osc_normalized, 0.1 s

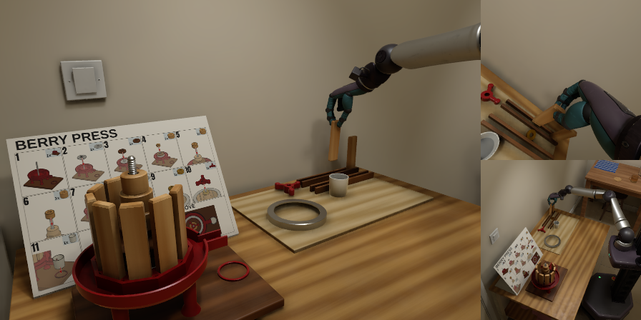R 658 -447 202, 17 -3 -98, 97 -19 17, 7, tips 16 36 124, 23 59 125, 6 57 125, -10 41 57, -21 41 53. Base. Camera 187 526 402, 64 -71 -29, -75 -66 -3

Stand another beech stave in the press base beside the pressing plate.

[-0.009, 0.143, 0.037, 0.012, 0.004, 0.077, 1.00, 0.000, 0.000, 0.000, 0.000, 0.000, 0.000, 0.000, 0.000, 0.000, 0.000, 0.000, 0.000, -0.003, 0.006, -0.004, 0.000, 0.000, 0.000]
